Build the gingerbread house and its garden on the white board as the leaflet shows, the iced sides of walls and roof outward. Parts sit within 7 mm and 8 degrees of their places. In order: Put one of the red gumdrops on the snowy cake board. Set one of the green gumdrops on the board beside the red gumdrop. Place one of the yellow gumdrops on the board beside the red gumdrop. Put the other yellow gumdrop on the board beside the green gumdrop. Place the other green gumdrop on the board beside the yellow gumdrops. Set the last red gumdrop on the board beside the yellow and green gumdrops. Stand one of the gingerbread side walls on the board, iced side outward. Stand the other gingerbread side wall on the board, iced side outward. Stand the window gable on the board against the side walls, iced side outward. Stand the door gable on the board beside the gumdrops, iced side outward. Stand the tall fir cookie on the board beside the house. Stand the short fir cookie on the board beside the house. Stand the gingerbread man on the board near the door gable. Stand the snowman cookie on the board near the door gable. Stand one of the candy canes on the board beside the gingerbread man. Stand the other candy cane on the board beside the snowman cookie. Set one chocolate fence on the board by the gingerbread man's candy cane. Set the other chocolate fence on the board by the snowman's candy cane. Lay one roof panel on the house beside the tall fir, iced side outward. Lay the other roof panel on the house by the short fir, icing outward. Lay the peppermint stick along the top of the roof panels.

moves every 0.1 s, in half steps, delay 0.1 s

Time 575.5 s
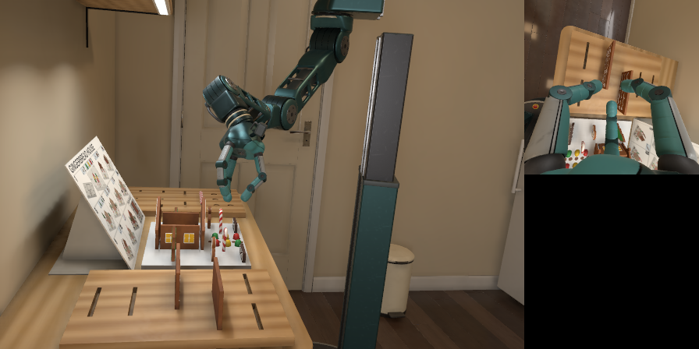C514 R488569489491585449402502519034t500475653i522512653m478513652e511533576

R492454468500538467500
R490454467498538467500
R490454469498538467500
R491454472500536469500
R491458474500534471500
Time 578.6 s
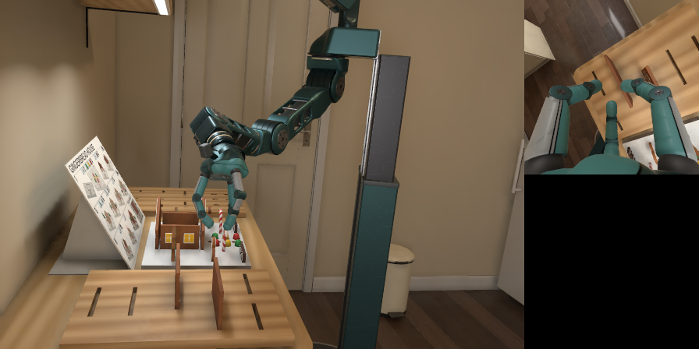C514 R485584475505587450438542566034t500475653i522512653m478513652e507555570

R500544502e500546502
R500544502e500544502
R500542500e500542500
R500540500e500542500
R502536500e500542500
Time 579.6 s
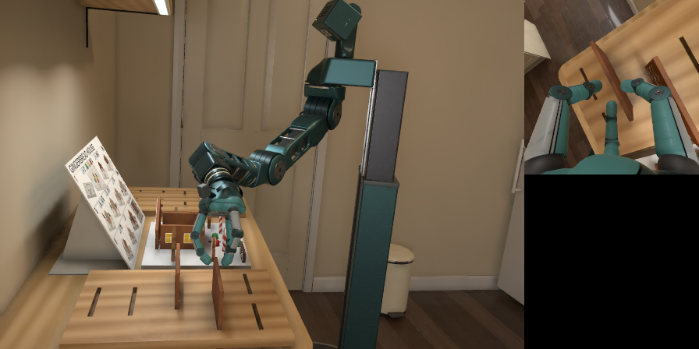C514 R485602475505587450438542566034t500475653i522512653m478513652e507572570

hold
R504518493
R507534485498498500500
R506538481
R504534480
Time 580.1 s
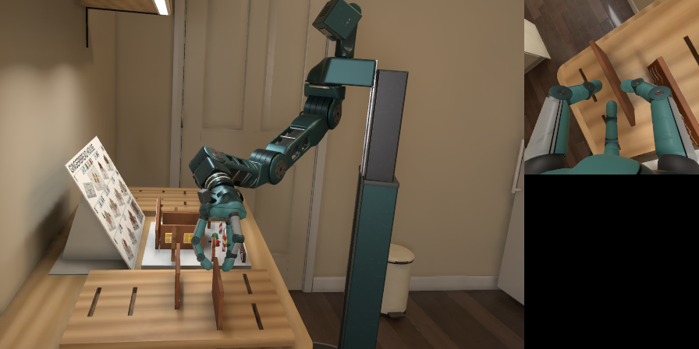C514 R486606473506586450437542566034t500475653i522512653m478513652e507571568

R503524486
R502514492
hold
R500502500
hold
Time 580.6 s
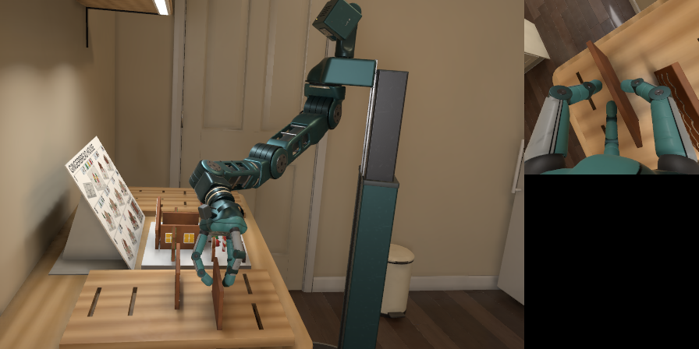C514 R486611470506586450437542565034t500475653i522512653m478513652e507568567

Rt500505500i495497500m504498500
hold
Rt500505500m504498500
Rt500505500i495497500m504498500
Rt500505500i495497500m504498500
Rt500505500i495497500m504498500
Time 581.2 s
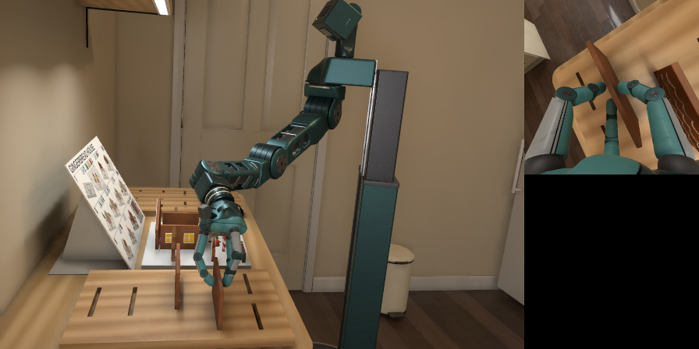C514 R486611471506586450437542565019t500483653i515508653m483510652e507568567

Rt500505500i495497500m504498500
Rt500506500i499499500m504498500
Rt500506499m504498500
Rt500507499m504497500
Rt500507499m504497500
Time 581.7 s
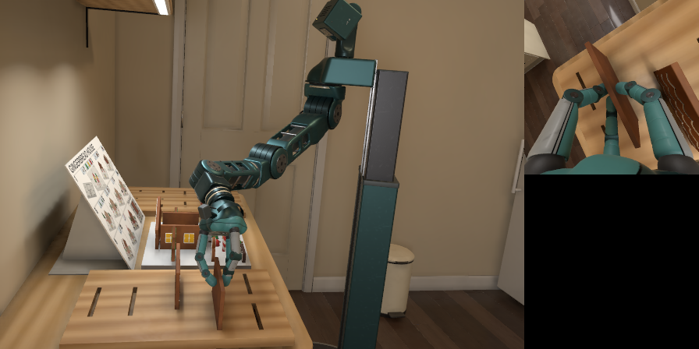C514 R486611471505586450437542565010t500489653i514508654m489506653e507568567

Rm505497500
Rt500505499m505497500
Rt500502499m505497499
Rt500507496i489494494m507496495
Rt500513493i482490490m513493491
Rt500517490i477487485m518490486
Ri478487487
hold
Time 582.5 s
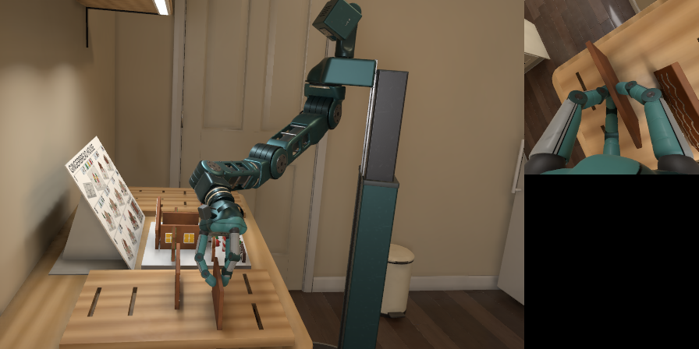C514 R486611470506586450437542566003t500494652i514508653m494504652e507568567

hold
R500486500
R500472500
R500464500501498504500
R502464502502494509500
R504458503502482521500
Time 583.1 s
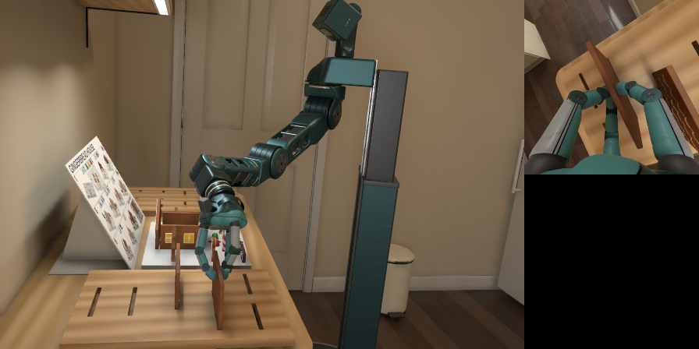C514 R486606470504587450436540565003t500494652i514508653m494504652e508567566

R505452505505472536500
R505446507507464546500
R502442509506458550500
R496446509506458552500
R492456511507458555500
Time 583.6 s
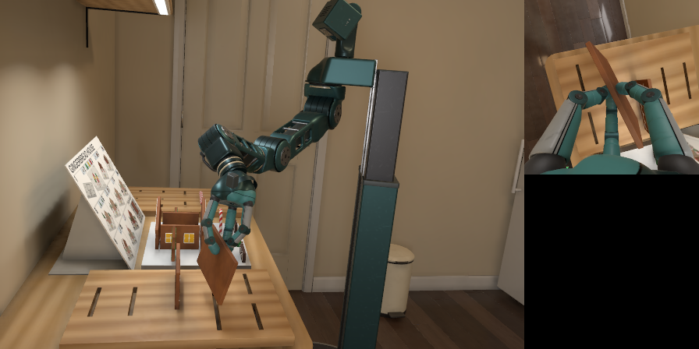C514 R486592472486587452409508542003t500494652i514508653m494504652e510560562

R481468513507458555500
R473474513506456552500
R469482514504456550500
R465484513504456552500
R463488513506454552500
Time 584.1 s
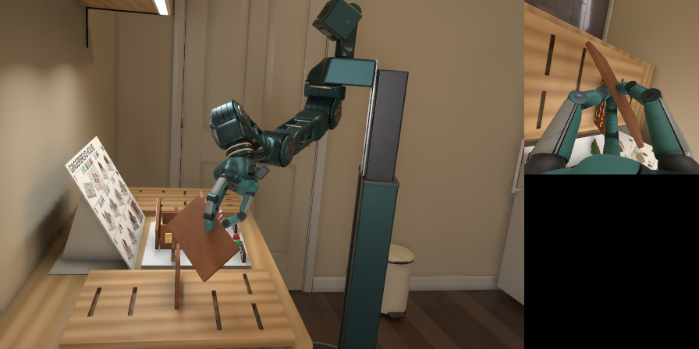C514 R479584475465576446409459502003t500494652i514508653m494504652e512559561

R461488513506454552500
R458488514506454550500
R460490516508454551500
R462492519510454551500
R461494523510454551500
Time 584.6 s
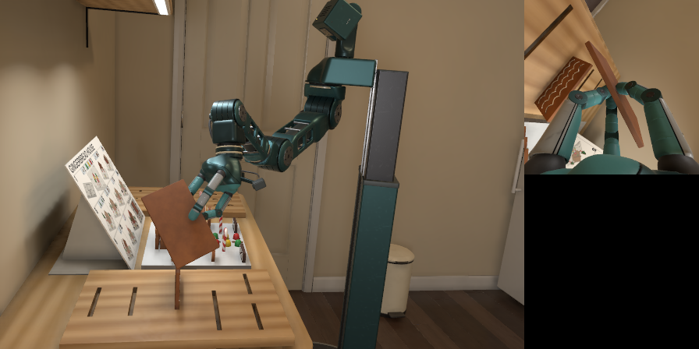C514 R468581479458560432446423465003t500494652i514508653m494504652e511564563

R462496527513454549500
R467496532515454548500
R472496539519454547500
R474496548521454547500
R481496553524452545500
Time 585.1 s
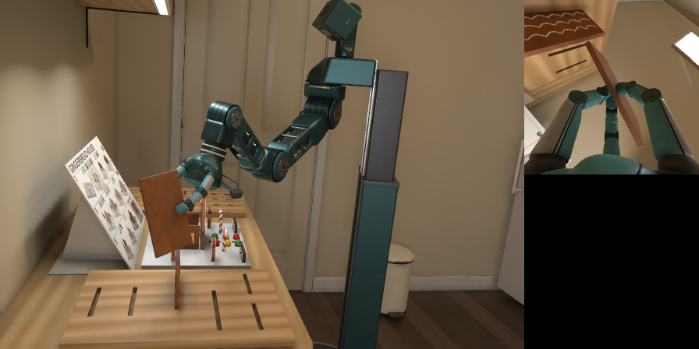C514 R458579488465553423505419442003t500494652i514508653m494504652e508573569

R484496560526454544500
R487498563528454544500
R489500565528454544500
R491498567530456543500
R493498568532456543500
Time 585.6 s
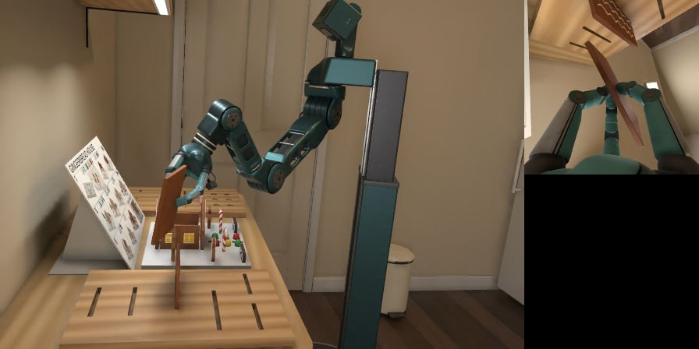C514 R454579505476560424561449440003t500494652i514508653m494504652e507583576

R495498568532456545500t500515492i478488486
R496498569532456545500
R497498567532458543500
R497500565532458543500
R497502567534458545500
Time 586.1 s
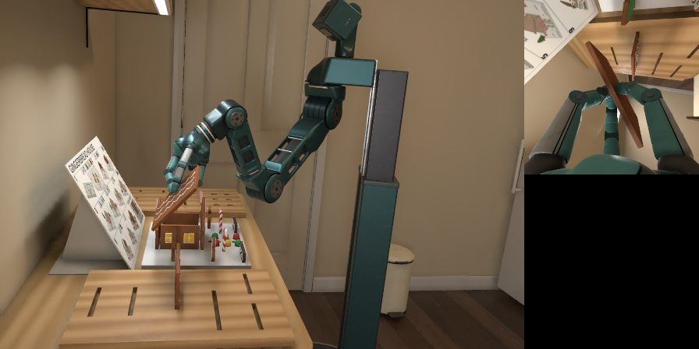C514 R453579524477572435593497464003t500494653i514508653m494504652e507592585

R499504565534460545500
R500508561534462545500
R501512557534462544500
R502518551533462541500
R503522545531464539500
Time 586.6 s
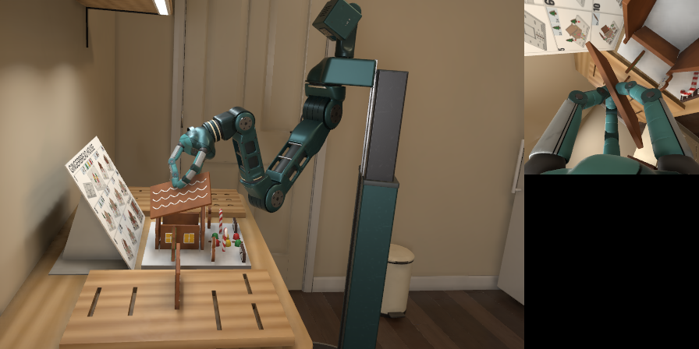C514 R452581541466579449590543507003t500494653i514508653m494504652e510602595

R503524535526472532500
R505522525522478525500
R505516517513486517500
R502508511508492510500
R501504504503496505500
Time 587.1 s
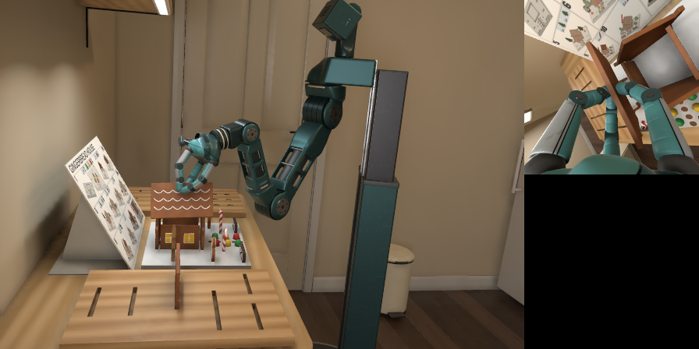C514 R453587549457579456573559535003t500494653i514508653m494504652e515609603

hold
R500500500
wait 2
R500502500
R500506500502502502500
R500510500501502504500
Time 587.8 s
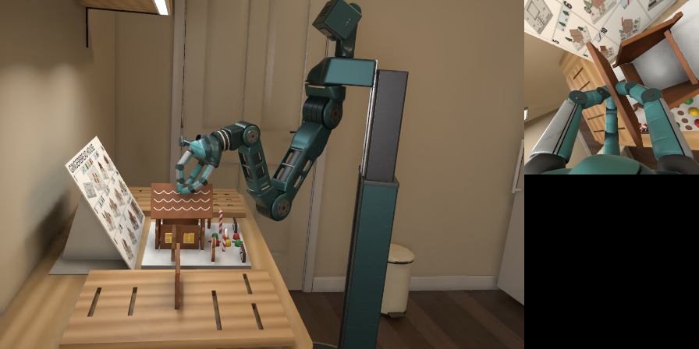C514 R453587549456579457572560536003t500494653i514508653m494504652e516609603

R500512500499502504500
R500512502
R500510500
R500510500
R500510502
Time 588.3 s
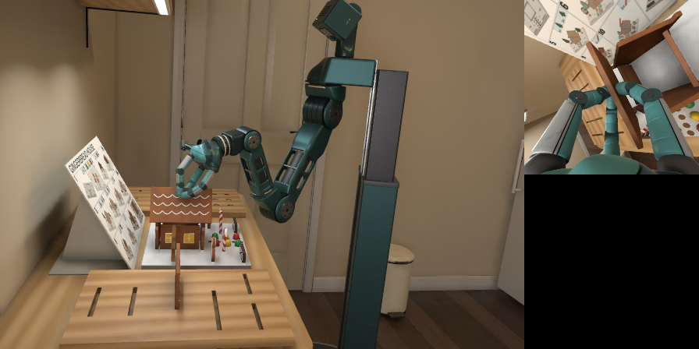C514 R453590549454578457571561535003t500494653i514508653m494504652e519611605

R499510504498500500500
R500508502
R500506500496500499500
R500506502492500500500
R498506508486500499500
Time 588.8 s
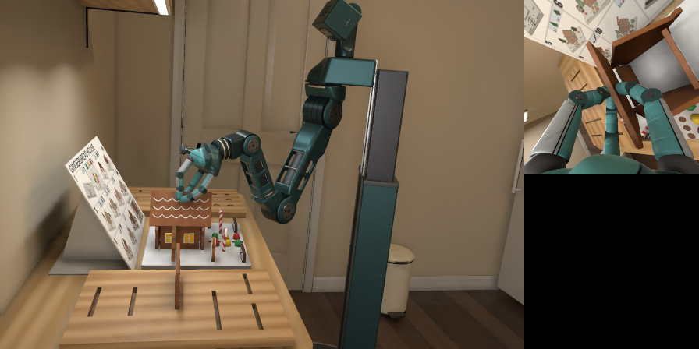C514 R453593549454577455571562533003t500494653i514508653m494504652e521613608

R500506512484500497500
R499506514484500497500
R500506510482500498500
R498506510484500499500
R498508510484500497500
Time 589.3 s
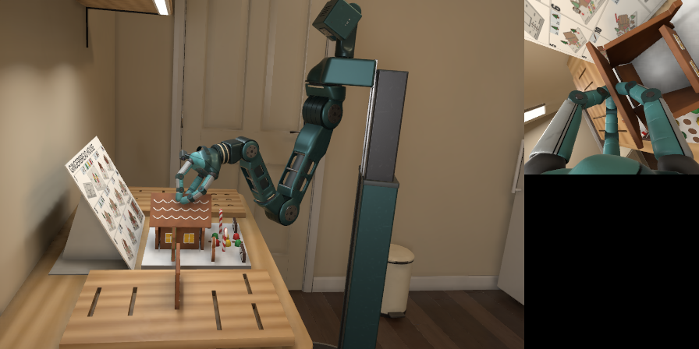C514 R452595552456570444572565524003t500494653i514508653m494504652e524617615

R498508510484500497500
R498506510486500497500
R499502506490500498500
hold
hold
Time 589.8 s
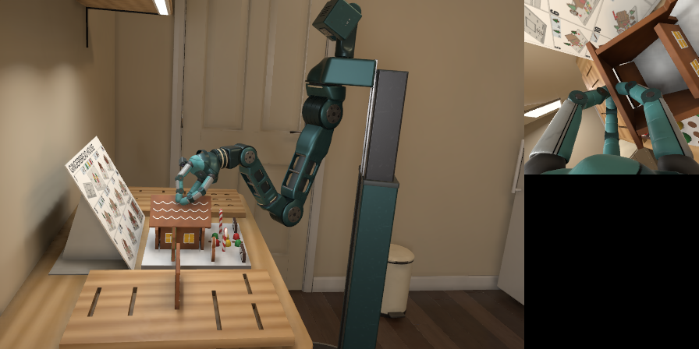C514 R452596554457564436574565516003t500494653i514508653m494504652e527618619

R500500500
Rt500515491i479488487m517490488
Rt500508494i485491491m510494492
Rt500495498i496498496m497502498
Rt500485500i505503499m488507501
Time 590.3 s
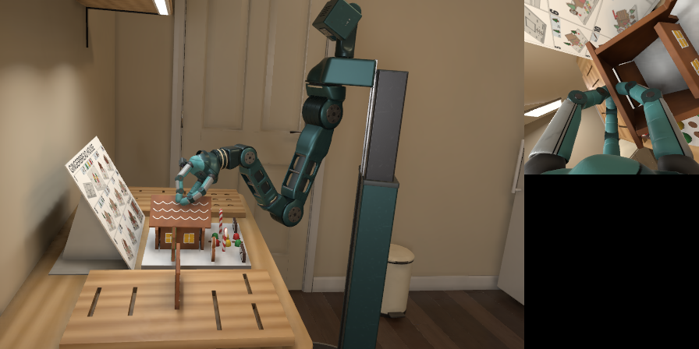C514 R452596554457564436574566516005t500492651i514508653m493504651e527618619

Rt500484501i506503500m487508502
Rt500487501i506503500m487508502
Rt500496500i503502500m495503500
Ri501500500m499501500
Rt500501500
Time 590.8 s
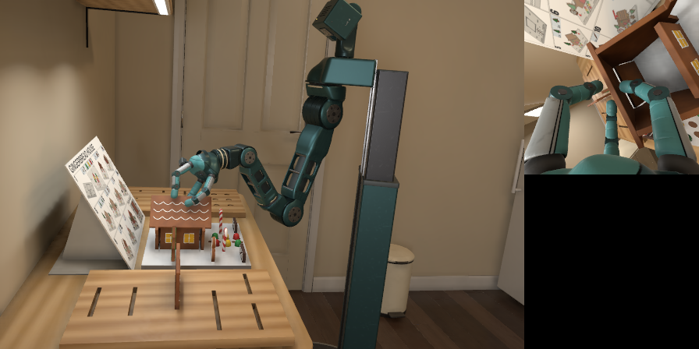C514 R452596554457564436574566516029t500477652i520511652m480512652e527618619

Rt500501500
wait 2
R506490511
R514480521t500497500i502501500m498501500
R519472528
R519466526502500500500
R506454509505502497500
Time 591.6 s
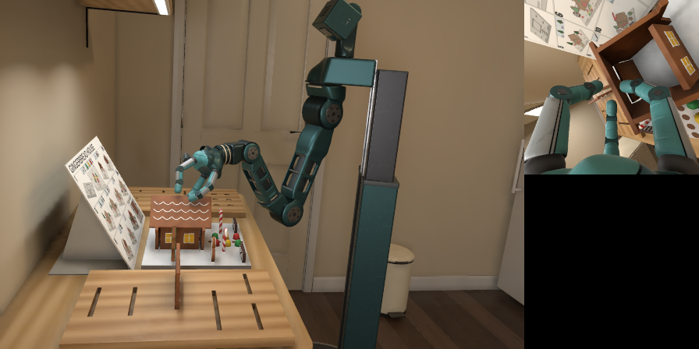C514 R455591558457564436574566516033t500475652i521512652m479512652e526618619

R489448484510506490500
R480452445516508483500
R483464413519506475500
R492482398518506471500
R498502398518506473500
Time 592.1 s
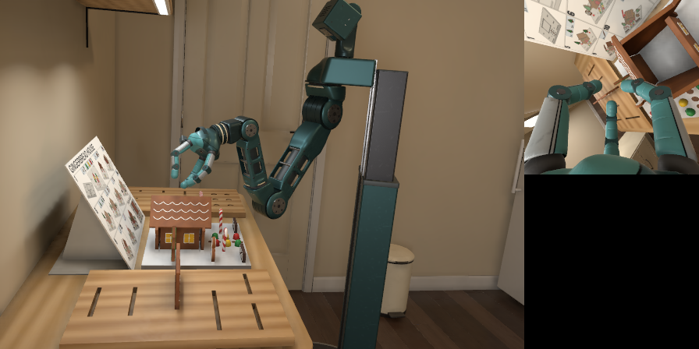C514 R452580546465577447583552520034t500474652i522512652m478513652e509602596

R502516396517506475500
R506524399515506476500
R508532400513506478500
R510536400513504478500
R513538403513504478500
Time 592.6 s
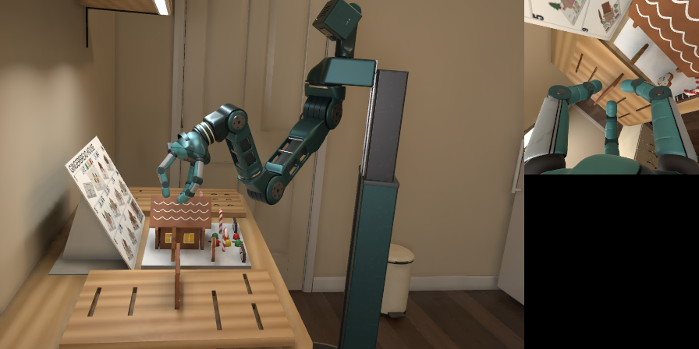C514 R454586518483591462594527521034t500474652i522512652m478513652e508586578

R515540405512506482500
R518542412509506484500
R520542420507506485500
R519538436507504487500
R518530453504504491500
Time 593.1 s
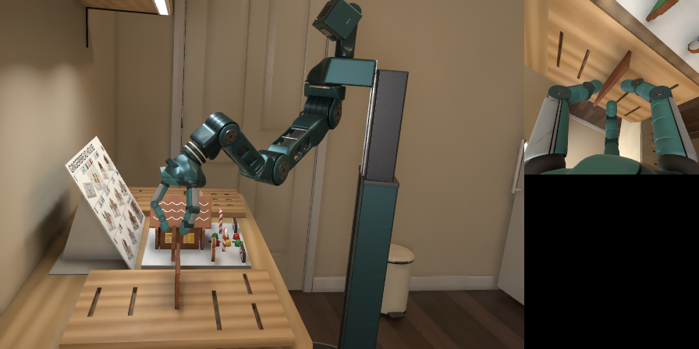C514 R460597495497596473598508518034t500474652i522512652m478513652e510567565

R512522470
R507514483498500498500
R501506494498500498500
hold
R498500500
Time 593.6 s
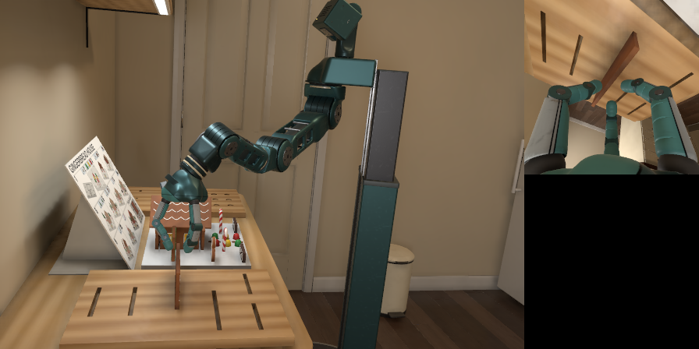C514 R462601489501597474599503516034t500474652i522512652m478513652e510562563

hold
hold
hold
R501516496
R502532492
R504538491
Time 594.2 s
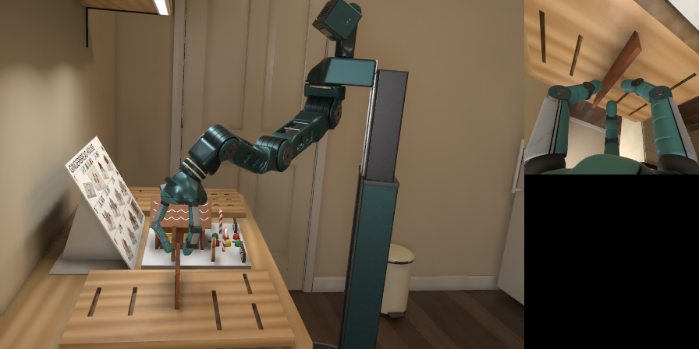C514 R462605488501597474599503516034t500474652i522512652m478513652e511562563

R504534491
R501524494
R501514496500500502500
hold
R500502500
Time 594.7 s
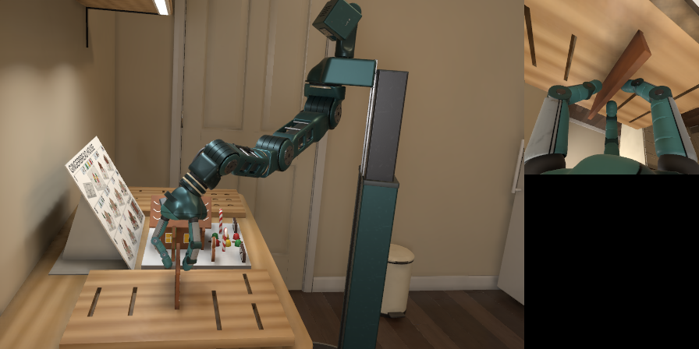C514 R463611486501597474599504516034t500474652i522512652m478513652e511561562

hold
Rt500504500i496498500m504498500
hold
Rt500504500i496498500m504498500
Rt500504500i496497500m504498500
Rt500504500i496497500m504498500
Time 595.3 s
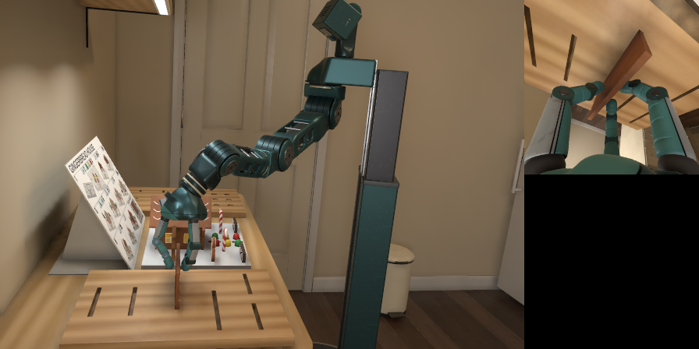C514 R463611486500597474599504516024t500479652i517510653m483510652e511561562

Rt500504500i496497500m504498500
Rt500504500i495497500m504497500
Rt500504500i495497500m504497500
Rt500504500i495497500m505497500
Rt500499500i499500500m505497500
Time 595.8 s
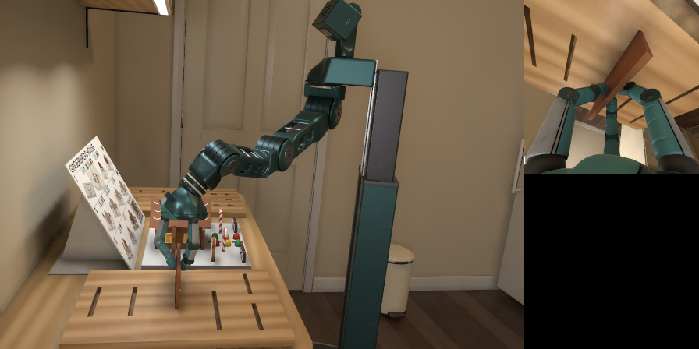C514 R463611486500597474599504516012t500485653i511507653m488507653e511561562

Ri500500499m505497499
Rm506497499
Rt500505498i494497497m504497497
Rt500512495i487493493m510494493
Rt500517492i482489489m516491489
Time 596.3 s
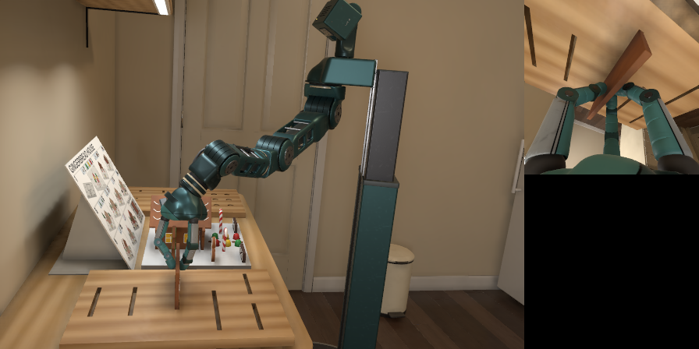C514 R463611486501597474599504516006t500484652i508505651m492504652e511561562

Rt500517492m516490489
hold
Rt500516492m514491490
Ri486491491m514490490
Ri486491491m514490490
Ri486491491m514490490
R500496500i486490490m514490490
R500490500i486490490m513490490e500486500
R500480500i487490490m513490490e500476500
R502468500i487490491m513489491e500468500
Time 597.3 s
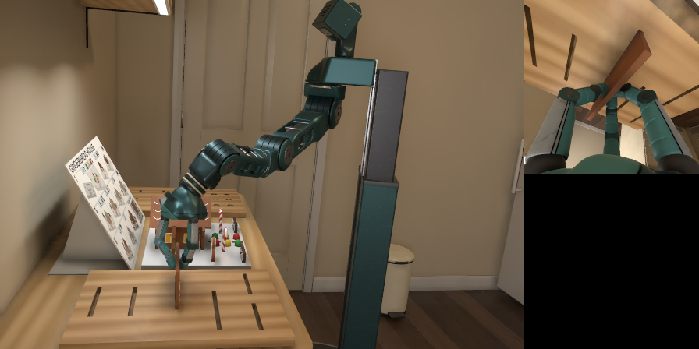C514 R463609486500597474599504516004t500485652i506504651m494504651e511558562

R502460502i487490491m513489491e500460500
R500450502i484491489m516491488e500454500
R500444502e498452500
R500444500e498452498
R500450500e500454498
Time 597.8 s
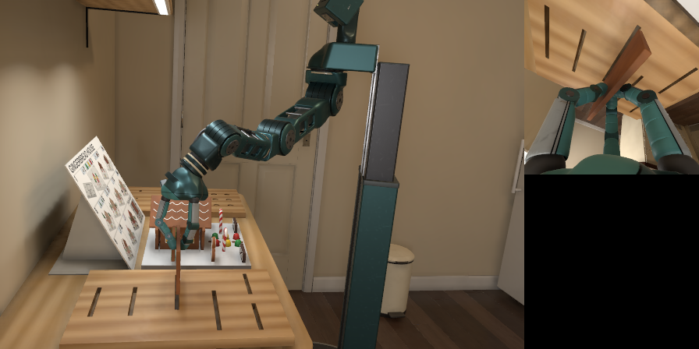C514 R463596486501597474599504516003t500484652i506504651m494504651e511546562

R500456500e500456500
R500458500e500458500
R500456500e500458500
R500458502e500460500
R500456502e500456500
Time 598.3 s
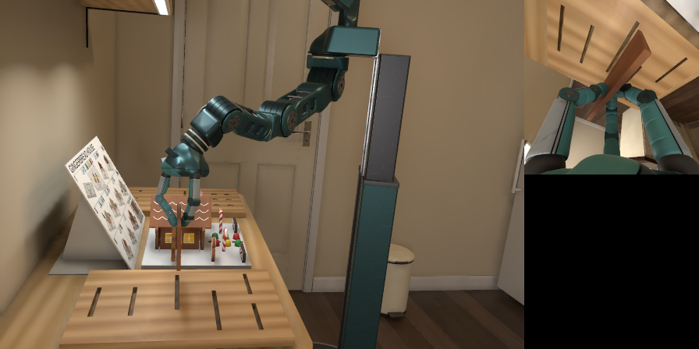C514 R463584486501597474599504516003t500484652i506504651m494504651e511534562

R502456502e500456500
R502456500e500454500
R502456500e500454500
R500456500e500454500
R500454500e500454500
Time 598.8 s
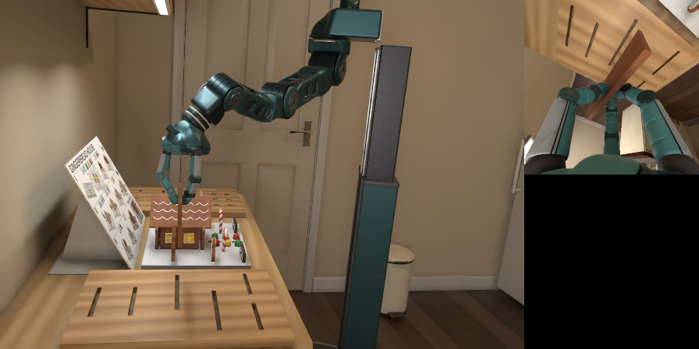C514 R463572486501597474599504516003t500484652i506504651m494504651e511522562

R500452502e500454500
R500454502e500454500
R500460502e500456500
R500468500e500458500
R500478500e500470500
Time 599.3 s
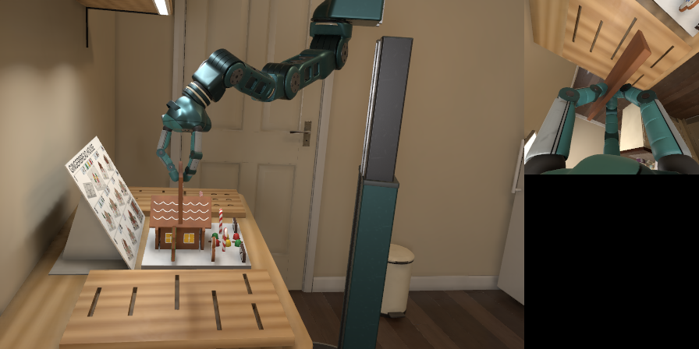C514 R463560486501597474599504516003t500484652i506504651m494504651e511510562

R500488500
hold
hold
hold
hold
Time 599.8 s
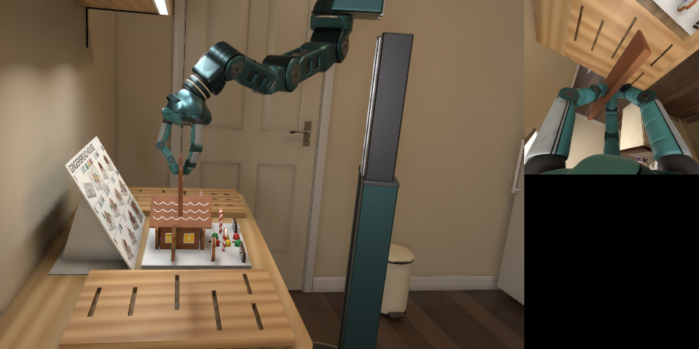C514 R463558486501597474599504516003t500484652i506504651m494504651e511508562

R497500505498510500500
R490502508496522499500
R483506513492536498500
R478506518488548500500
R477510524485556501500
